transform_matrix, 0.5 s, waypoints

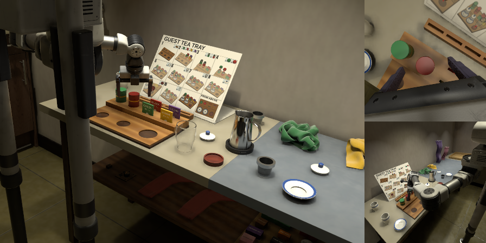R 685 216 90, 25 24 -94, 71 -70 1, 110. Base. Camera -326 -719 611, 75 51 -42, 59 -80 7
matrix: 0.658 0.710 0.252 0.685 0.668 -0.704 0.240 0.216 0.348 0.010 -0.938 0.090; gripper: 0.110
base: 0.000 0.000 0.000

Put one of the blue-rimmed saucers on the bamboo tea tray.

matrix: 0.683 0.710 0.174 0.644 0.689 -0.704 0.170 0.283 0.244 0.004 -0.970 0.123
